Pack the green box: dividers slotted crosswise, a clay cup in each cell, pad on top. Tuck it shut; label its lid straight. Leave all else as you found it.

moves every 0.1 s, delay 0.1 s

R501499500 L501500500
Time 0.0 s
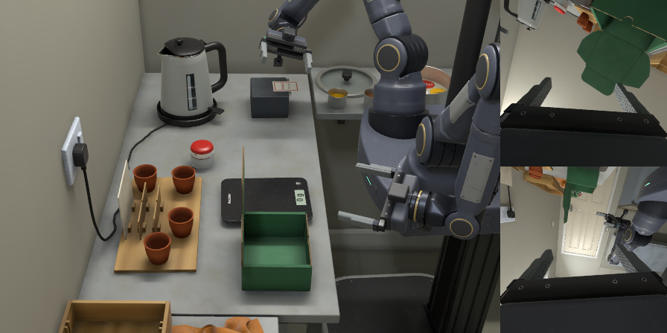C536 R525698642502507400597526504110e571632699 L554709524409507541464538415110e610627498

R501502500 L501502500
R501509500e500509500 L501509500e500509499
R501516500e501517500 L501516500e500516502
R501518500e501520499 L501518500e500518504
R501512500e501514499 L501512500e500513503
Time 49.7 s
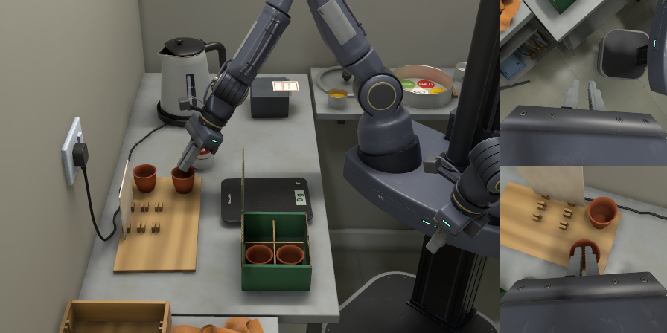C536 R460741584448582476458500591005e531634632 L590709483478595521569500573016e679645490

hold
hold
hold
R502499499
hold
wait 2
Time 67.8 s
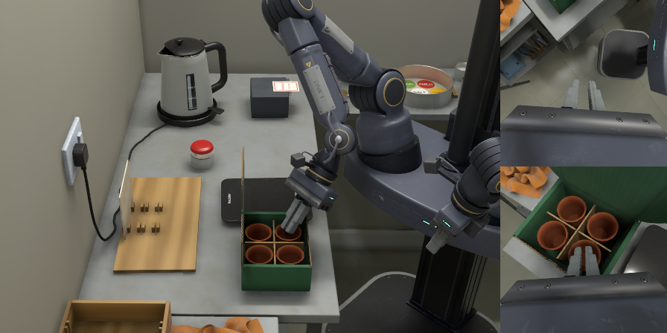C536 R524742532452579462438499578006e523642600 L590709483478595522569500573016e679645490

R489451516512502502500e529474533
R485454522516503502500e523482528
R480457526519503501500
R477459526520501501500
R472461527519500500500
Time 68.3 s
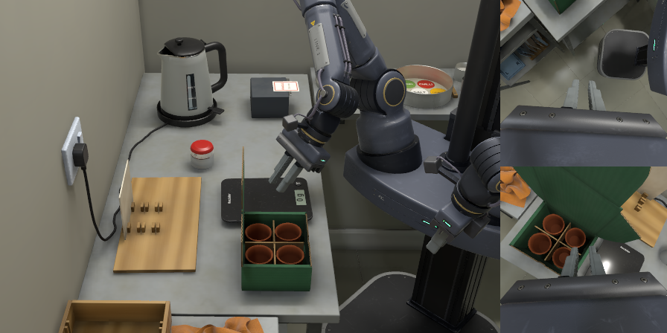C536 R516718542448584485441478578018e536629616 L590709483478595522569500573016e679645490

R467463526517498499500
R460468524514495497500
R455476520511492496500
R450485516506489495500
R449493511501486494500
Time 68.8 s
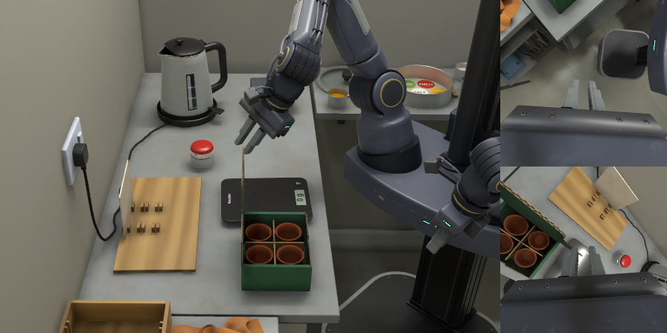C536 R496702553452588502434462564018e541627624 L590709483478595522569500573016e679645490

R449499508498485493500
R452504505495484493500e481513508
R456507502493483493500
R459508501492483493500
R461508500491483494500
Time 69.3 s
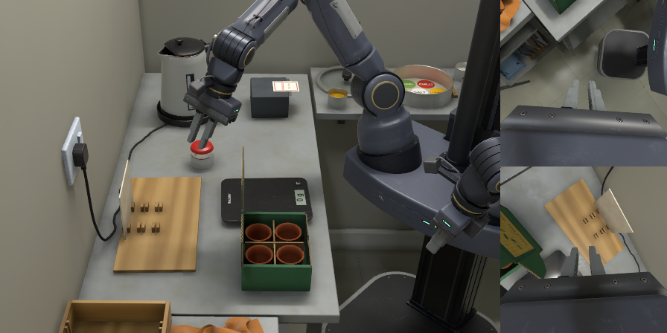C536 R471703555466593485414476546018e534632628 L590709483478595521569500573016e679645490

R463510500490484494500
R465510500489484495500
R467509499489485495500
R469508499489485495500
R470509499490485495500
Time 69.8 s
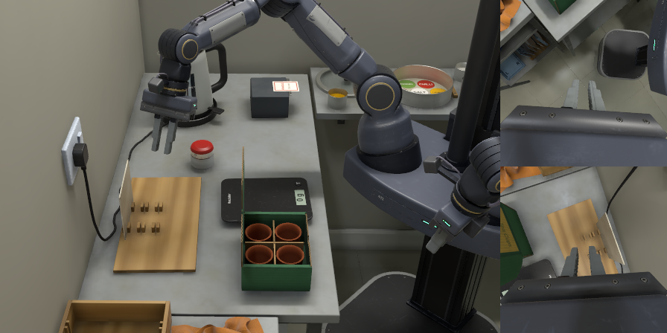C536 R452708554484591461403492523018e519646632 L590709483478595521569500573016e679645490

R470509499489484495500
R470510499489485495500
R470516500491488496500
R473522500494492498500
R478524500496496499500
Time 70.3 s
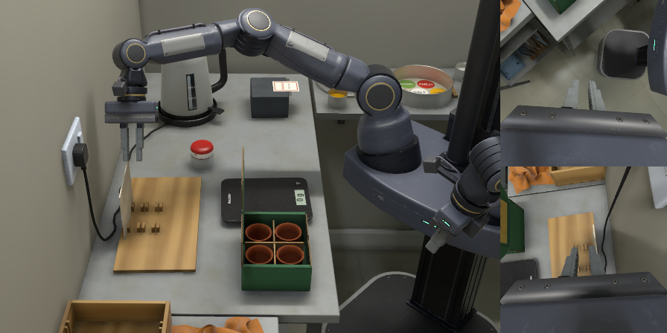C536 R436715553504583445400504498018e503668626 L590709483478595521569500573016e679645490

R484522501
R492512501500500501500
hold
hold
hold
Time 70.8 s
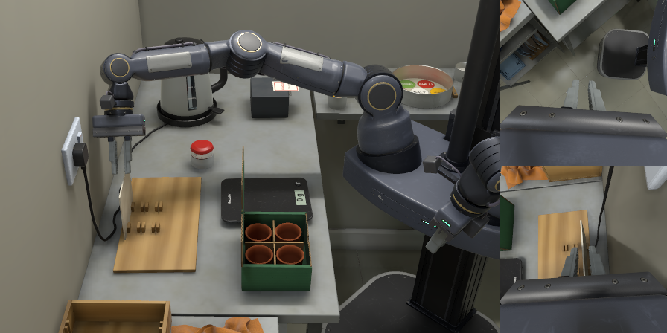C536 R430723553506582443400504496018e499679618 L590709483478595521569500573016e679644490

hold
hold
R501498499
hold
hold
R502499500
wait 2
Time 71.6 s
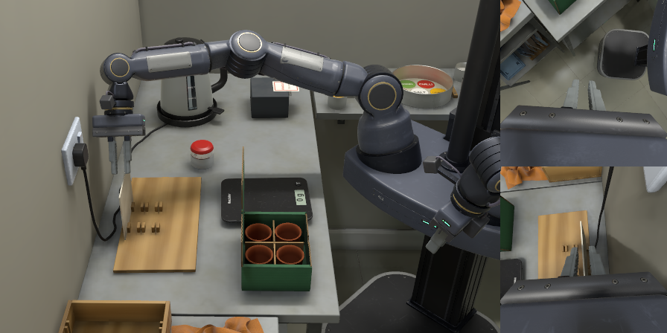C536 R430723553505582443400504496018e499679618 L590709483478595521569500573016e679645490

R502504501500500502500
R504509500500501503500
R503513501
R502513500
R501509500
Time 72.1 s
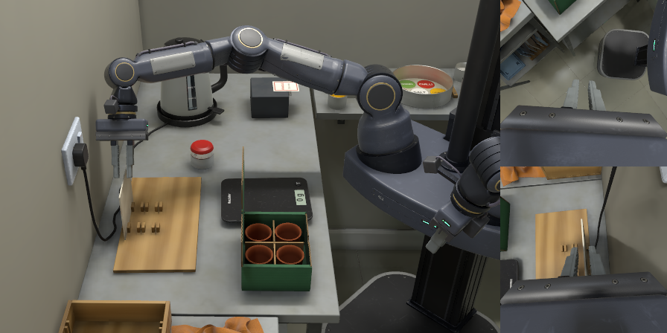C536 R431726553503582443400501497018e500678622 L590709483478595521569500573016e679644490

hold
hold
R502499501500500501482
hold
R501499501
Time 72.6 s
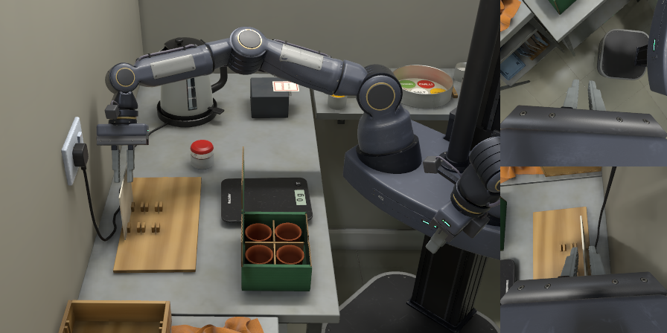C536 R431728553503582443400501497018e499678623 L590709483478595521569500573016e679645490

hold
hold
hold
hold
hold
R501486500
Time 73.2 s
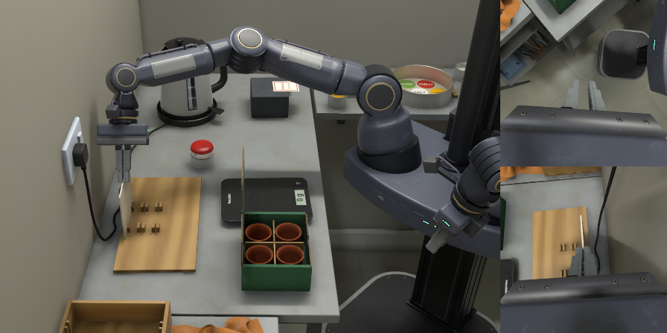C536 R431728553502582443400500497001e499678623 L590709483478595521569500573016e679645490

R502472500
R507458498499499501500
R513456494498497503500e508481505
R524466488497496507500e511477521
R534484484496494509500e516476532
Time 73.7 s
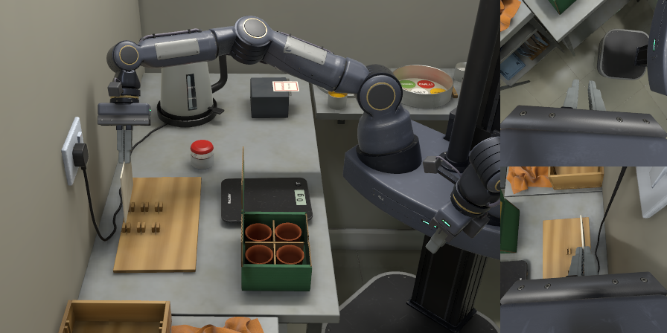C536 R434712551501581441400497494001e502672623 L590709483478595521569500573016e679644490

R543494479494493511500e518476535
R547499477493492512500
R551501475493491513500
R551501476493491513500
R545501479494492512500
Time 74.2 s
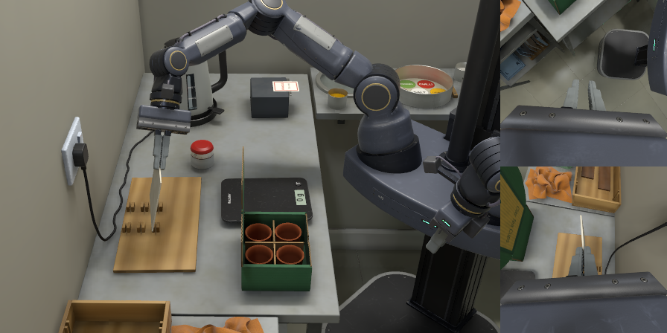C536 R457711540493574433405475483001e510660639 L590709483478595522569500573016e679644490

R534501484496494509500
R522500490497496505500
R509499496
hold
R501499501500500500500
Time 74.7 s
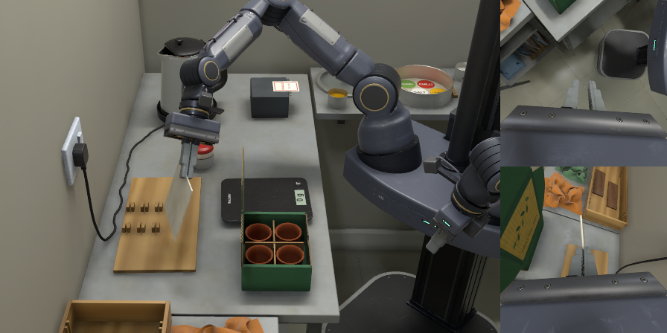C536 R469711534490569428409464478001e514656643 L590709483478595521569500573016e679644490

hold
R501499501
B500502497
B500506490
B500511479
B499517467
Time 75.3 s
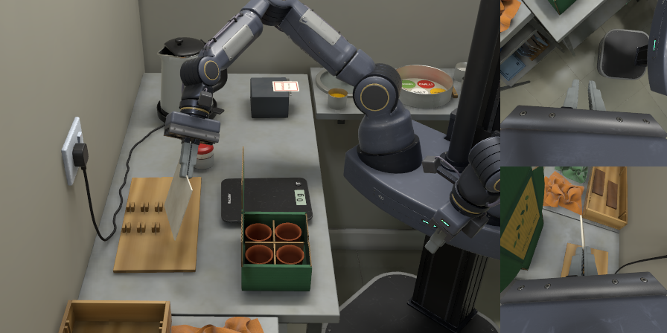C536 R469711536490569428409464479001e516656643 L589709483478595522569500572016e678644488

B499523457
B500528448
B501532439
B501536431
B500539426
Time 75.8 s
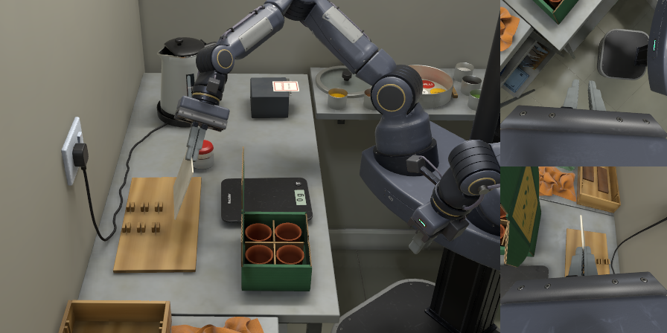C536 R471711553478569431407464494001e534656652 L581709482482595525580500560016e669644473

B500543419
B501543418
B502544415
B501544417
B501543418
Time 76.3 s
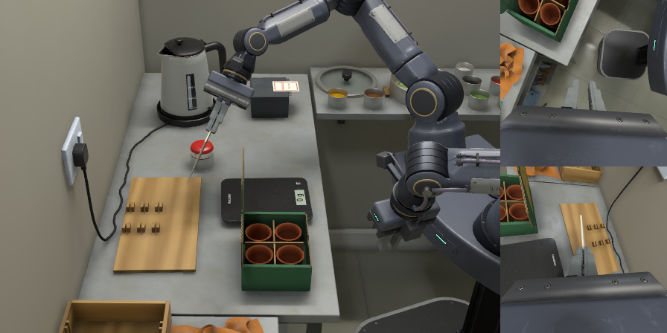C536 R480711583459569440409464520001e569656660 L566709484489595529594500535016e648644450

B501541421
B501540424
B500536432
B500533438
R501499500 B500528447
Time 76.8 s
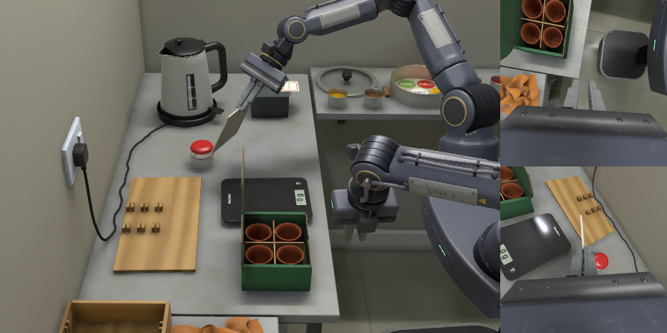C536 R497711608444569453418464545001e604656658 L552709489498595531600500508016e622644434

B500524455
B500518464
B500512476
B500506488
hold
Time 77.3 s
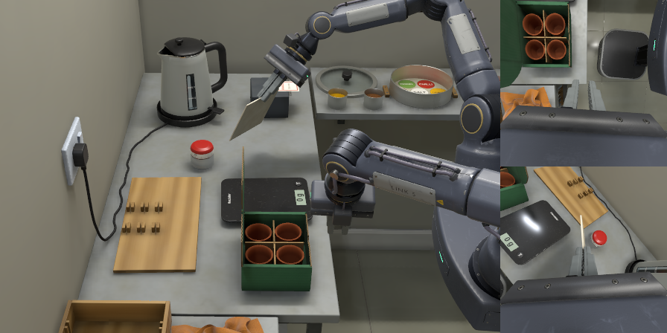C536 R509711619438569462426464556001e621656653 L545710494503595531600500493016e606644429

hold
hold
hold
R502499498 L499499499500500500504
R506502489502498503500 L491497497500503499500
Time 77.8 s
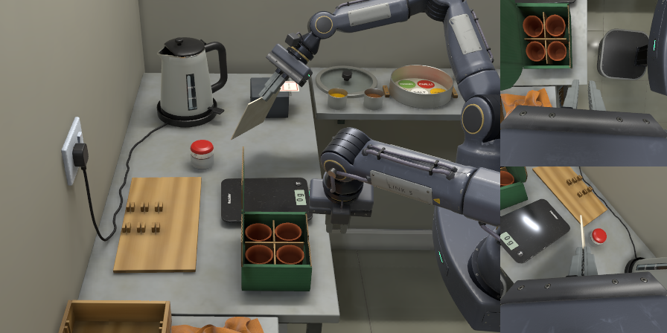C536 R509711620438569462426464557001e622656653 L545709494503595531600500492016e606644429

R512505478504496505500 L481494494500506497500
R517507466506493508500 L469492491500508497500
R521508457507491511500 L459491489499507497500
R523509453507490512500 L454492490
R524508451507489512500 L451493491499499500500
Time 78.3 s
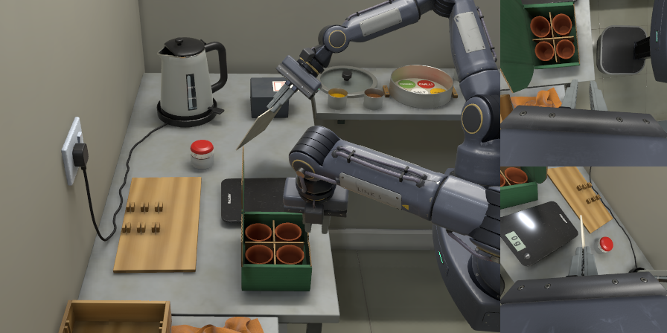C536 R515714608434565462426452548001e626652651 L533707491510595530598496483020e593651430

R523507450506489513500 L449493492499495502500e467518518
R521506449504489513500 L449494493500491503500
R520506448503489513500 L451498494500488504500
R519506448503489513500 L457502495500487504500
R518505447503489514500 L473509500501491503500
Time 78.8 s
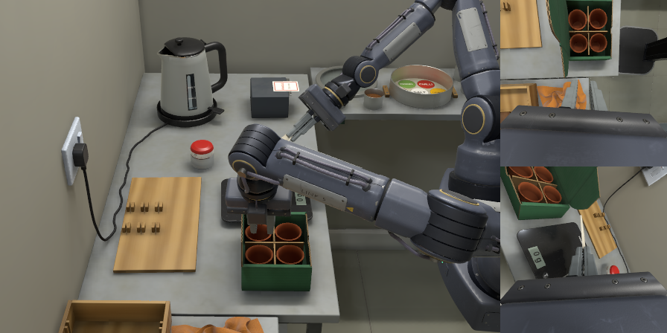C536 R527718582428552454432432529001e624645645 L507704486505595530600497493020e577659440

R516505447503490515500 L490515503
R513505448504491515500 L500512504
R511505448504492515500e455507478 L501504502
R509506447505493515500e449514477
R507508448505495514500
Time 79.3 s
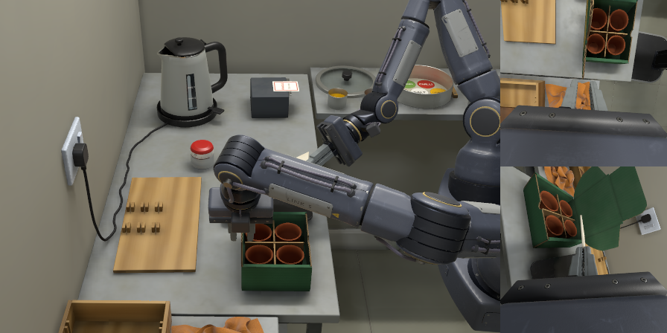C536 R534721555425536444449415513001e606641631 L500709487500595531600499500020e573662442

R503509448506496514500
R500511449507496514500 L501499500500499500500
R495513457506497510500
R492515466504499506500e467525469 L502499500
R490516475e475524479
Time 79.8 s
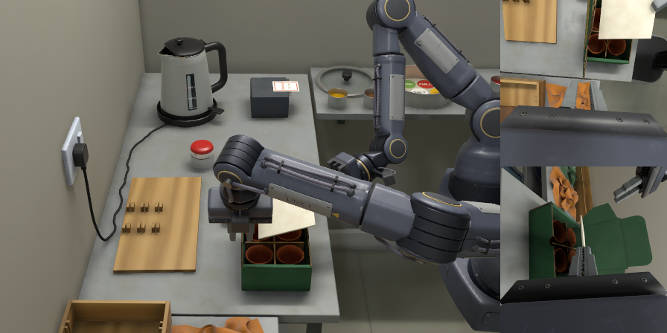C536 R535727529423525441469405501001e581651612 L500709487500595531600500501020e573662442

R490514483500500501500e482519486
R494508492
R499502498
hold
R501499501
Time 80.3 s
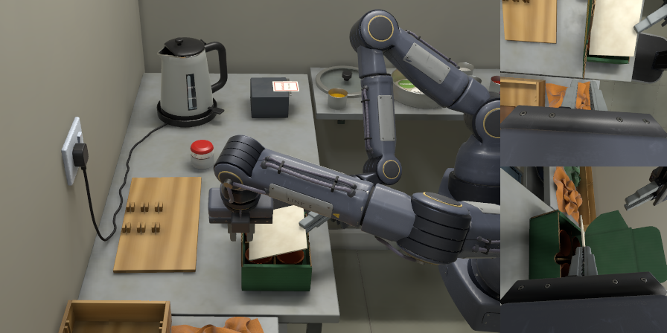C536 R531733521422524442471404499001e573659605 L500709487500595531600500501020e574662441

hold
hold
R501499501 L501499502
R501499502
L501499502
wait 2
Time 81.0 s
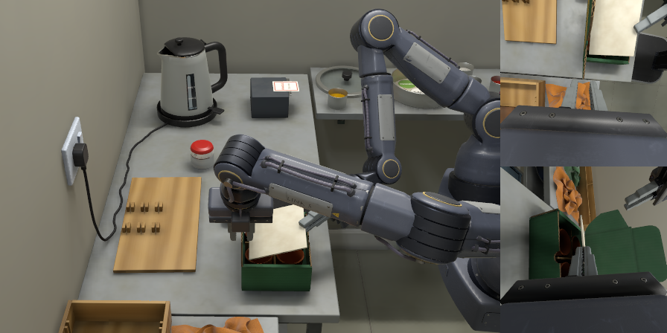C536 R531733522422524442471404500001e573658605 L500709487500595531600500501020e573662442

hold
R500503500
R498507500
R497509501500500499500
R498507501500500499524
R499504501
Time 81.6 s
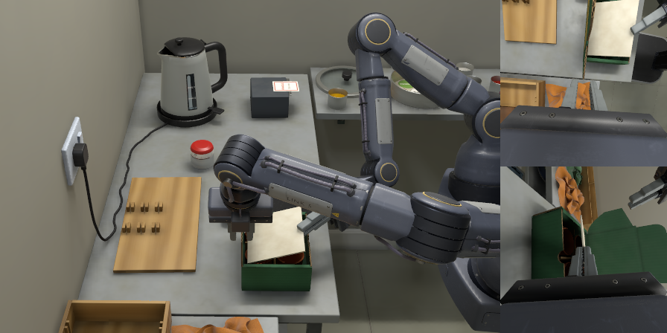C536 R530736522423524442470404500001e572661605 L500709487500595531600500501020e573662442

hold
hold
hold
hold
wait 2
R500500500500500493500
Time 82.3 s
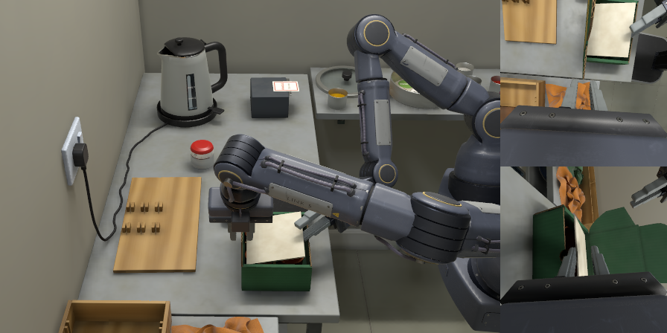C536 R530737522423524442470404499025e571661605 L500709487500595531600500501020e573662442

R500502500500500486500
R499501501500500482500
R500502501500500481500
R500502501500500481500
R500502500500500481500
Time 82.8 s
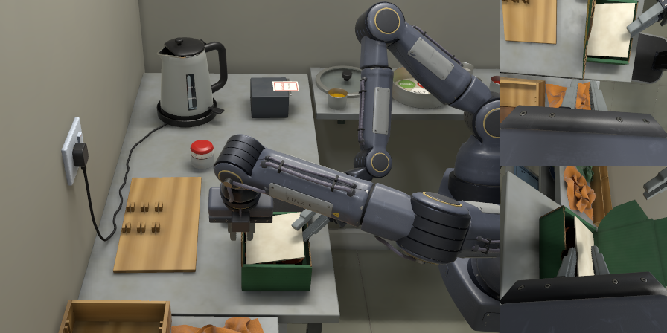C536 R529738522430542442449414499025e576654606 L500709487500595531600500501020e573662442

R500502501500500481500
R500502500500500482500
R501502500500500481500
R501502501500500481500
R501502501500500481500
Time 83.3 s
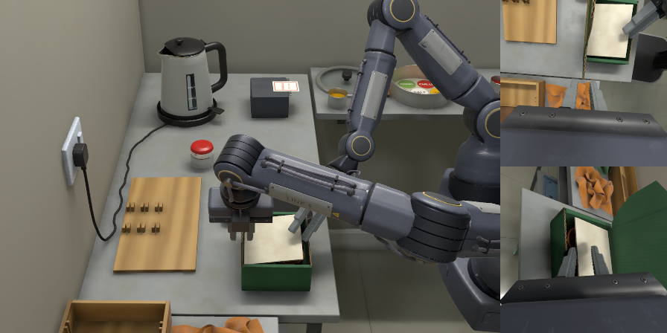C536 R529739522448562442424435499025e582645605 L500709487500595531600500501020e573662442

R501502501500500481500
R502500500500500481500
R504497501500500482494
R507489505500500484500
R509481511500500487500
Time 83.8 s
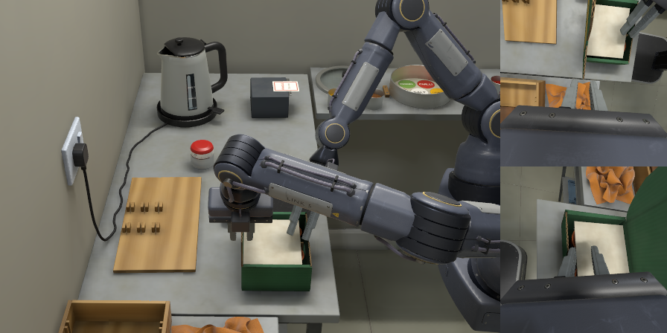C536 R529740522471577442407464499025e585641597 L500709487500595531600500501020e573662442

R506469520500500490500e520483501
R502460526501500491500
R496454528502500492500
R494457527502499493500
R494465523502499495500
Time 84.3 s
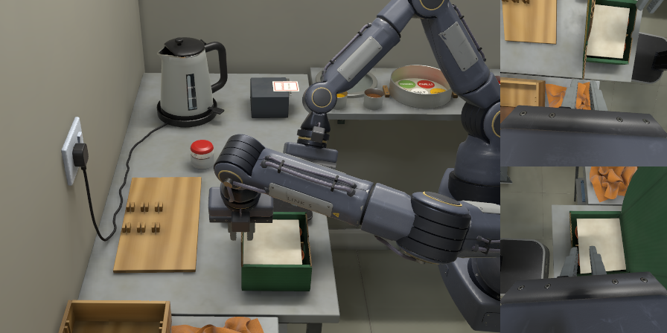C536 R530723532486581444402483499019e595632598 L500709487500595531600500501020e573662442

R496474517501500496500
R499486509501500498500
hold
hold
hold
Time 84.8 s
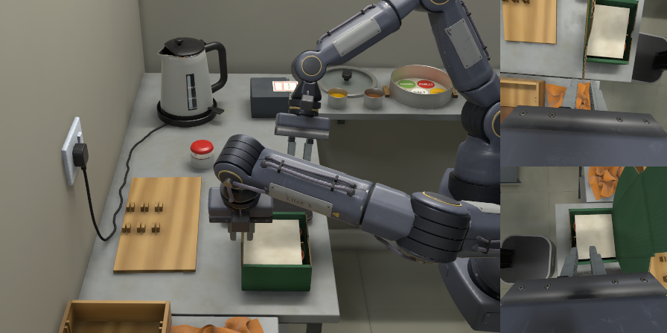C536 R528712539491583445401488498019e599630600 L500709487500595531600500501020e573662442

hold
R501499500
R501500500
hold
R501500500
R501499500
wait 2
R501499500
R501499498500498500500
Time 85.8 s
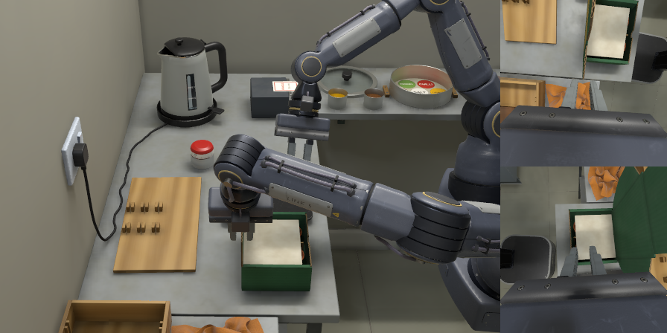C536 R528712538491583445401488498019e599630599 L500709487500595531600500501020e573662442

R499499495501495499500e490507501
R498498493502493499500e485512504
R495497492502491499500e481515506
R493496493502491499500e479517507
R490495495503491499500e476521509
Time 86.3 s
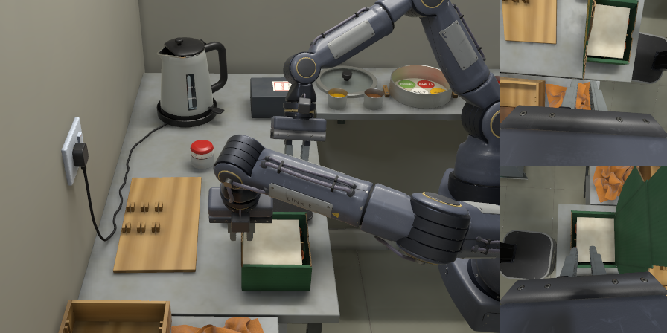C536 R527712536497585447401490489019e594634601 L500709487500595531600499501020e573662442

R487493499503492499500e476525511
R482490505502494500500e475529514
R478489513501497500500e476531516
R475489520501501500500e478532517
R473490528500504499500e480534518
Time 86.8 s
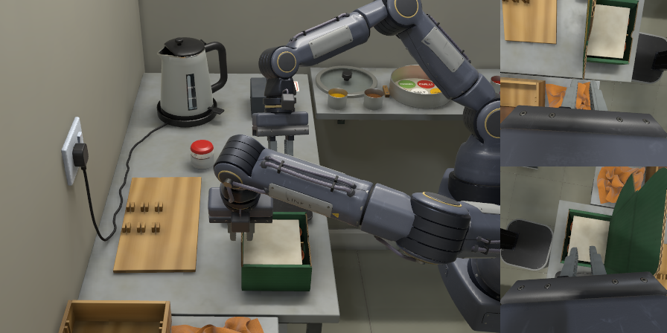C536 R518708536505587450403492476019e582647607 L500709487500595531600500501020e573662442

R473492534499506499500e483534518
R475494539499508498500e486533518
R479497539499509497500e489530516
R483499538499509497500e491526513
R487502534499508497500e494522511
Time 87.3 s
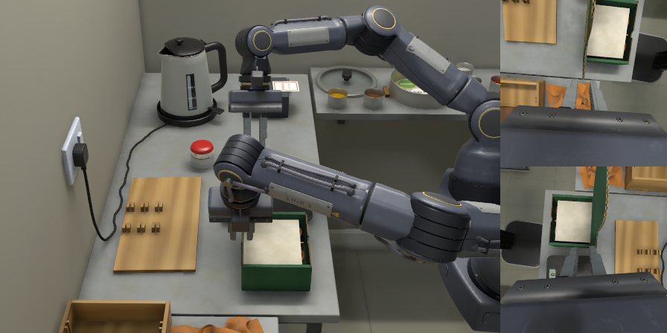C536 R504704553502586449401495487019e574663616 L500709487500595531600500501020e573662442

R491502528499507497500e495518508
R496501517500505498500e497511504
R499500508
hold
R501500500500500500500
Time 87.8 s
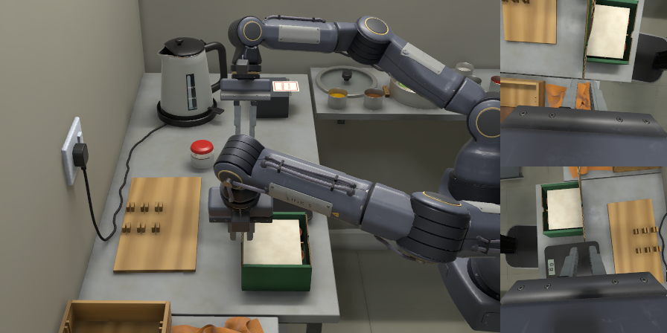C536 R500705565500586449400499498019e573670620 L500709487500595531600499501020e573662442

hold
hold
R501506496 L502505502
R501516489 L502513505500500501500
R500526484 L502520507
R500531482499501500500 L501524508500500501500e496511497
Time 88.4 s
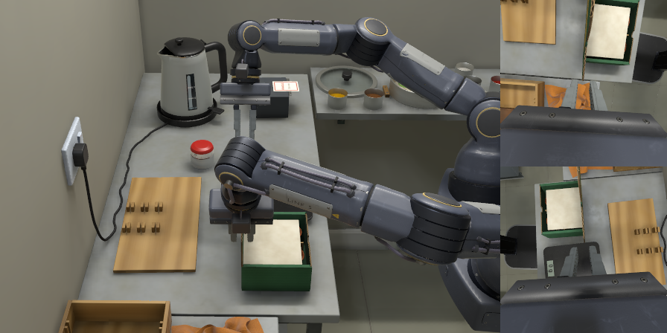C536 R500709563500586449400499498019e572671620 L500711488500595531600500501020e573663441

R500530482 L501524509e495512498
R501525485 L501520508e495510499
R502516489 L502513505e496507500
L501506501
hold
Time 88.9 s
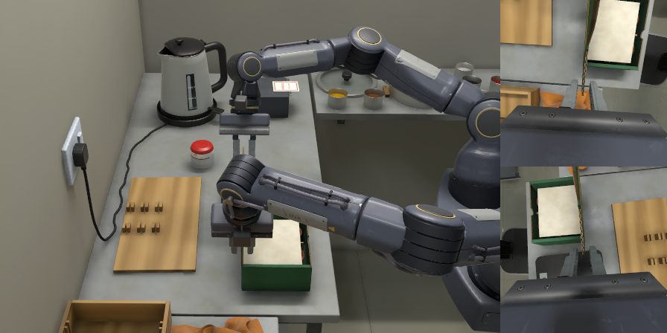C536 R499722555500585448400499499019e570677620 L500722492499595531600501501020e572667440

R501499500500500500480 L501499500500500500480
hold
hold
hold
hold
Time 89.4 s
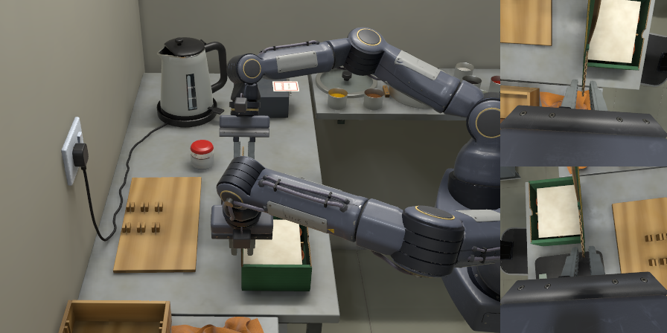C536 R499723555500585448400499499010e570677620 L500723492499595531600500501019e572667440

hold
hold
hold
R504499500500507500500 L505499501500493500500
R507499500500514500500 L508499501500486501500
R510499499500518501500 L510499502500482501500
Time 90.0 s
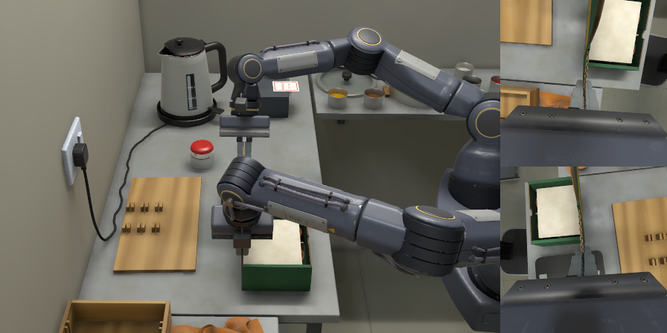C536 R500723555499585448400500502002e571676621 L501723492498595531600501505002e573666439

R510499499500519500500 L510499502500481500500
R509499498500519500500 L509499503500481500500
R509499498500519500500e513484508 L509499503500481500500
R509499497500519500500 L509499504500481500500
R509499496500519500500 L509499504500481500500e508488501
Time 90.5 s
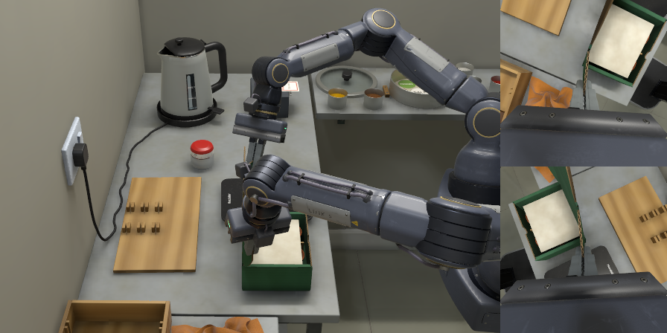C536 R504723554481585451406499535002e579667629 L505723493487595529593502537002e580659436

R509499496500519500500 L508499505500482500500
R508499495500518500500 L508499505500482500500
R507499495500518500500 L507499505500482500500
R507499494500519500500 L507499506500481501500
R507499494500519500500 L507499506500481501500
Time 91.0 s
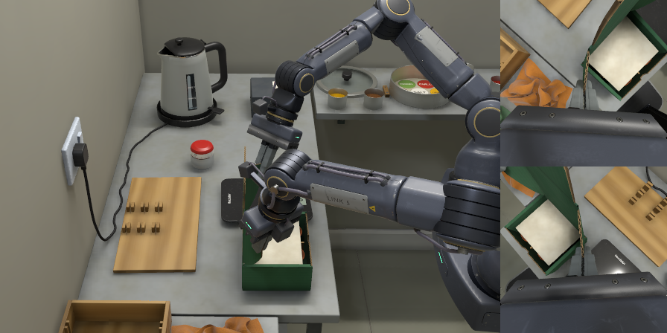C536 R508723552465585460423499564002e585656627 L509723495478595524576501565002e585651437

R507499494500519500500 L507499507500481500500
R506499493500518500500e504481478 L506499507500482500500
R506499493500519500500e503483477 L506499507500482501500
R505499493500519500500 L506499508500481501500
R505499493500519500500 L505499508500481500500
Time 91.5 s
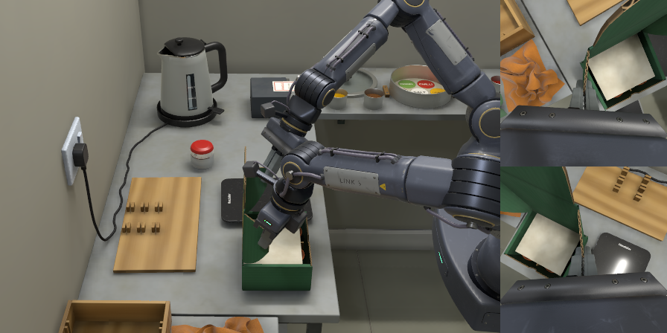C536 R510723549453584473449499586002e590644616 L511723498470594515550501587002e588644443

R504500492500518500500 L504499508500482500500
R504500492500519500500 L504500508500482501500e497495512
R504500492499518501500 L504500508501482502500
R504500492499518502500 L504500508501482503500
R506502493499517505500 L506502507501483506500
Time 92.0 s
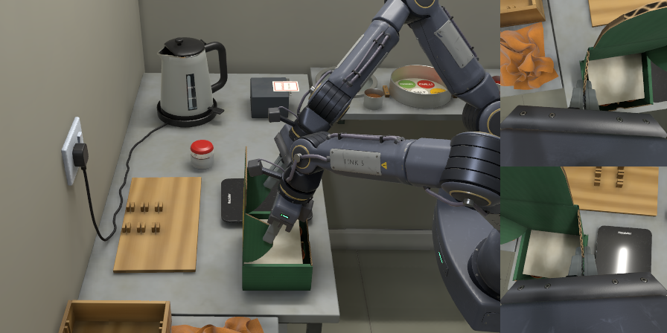C536 R512723545446583489480499598002e591637603 L513723502466594506518501598002e588640450

R508504494499515508500 L508504506501486509500
R510507496499510513500 L510507504501490514500
R511509498500506516500 L511509502501494517500
R512511500500502517500 L512511500500498518500
R512512501500501518500 L511512500500499518500
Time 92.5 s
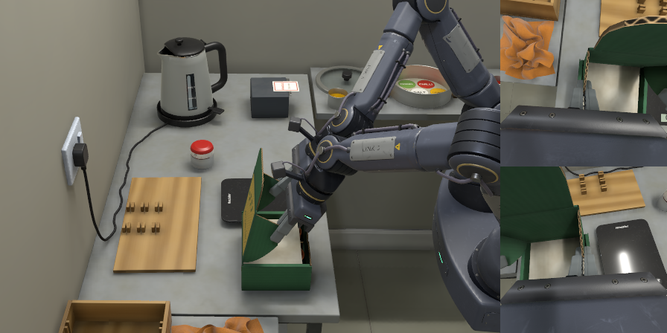C536 R516726542430571501502501600002e593633590 L517726505448585498496500600002e592634456

R510512501501501518500 L511513500500499519500
R509513500501501518500 L510513499500499518500
R508513500500501518500 L509514499500500518500
R507513500500501518500 L507514500501500518500
R505513500500501518500 L505513500501499517500
